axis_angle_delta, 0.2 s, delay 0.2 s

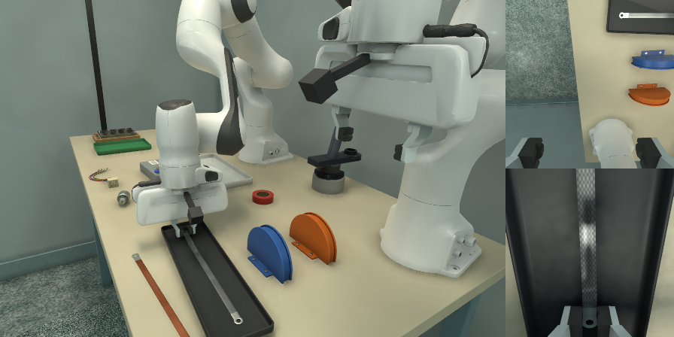R 493 87 20, 0 13 -99, 100 -3 0, 12. L 363 451 308, 0 0 -100, 0 -100 0, 80. Camera 676 716 404, -46 -82 -34, -88 48 3

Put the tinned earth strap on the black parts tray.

right position: 0.0 0.1 0.4; gripper: 2.2
left position: 0.0 0.0 0.0
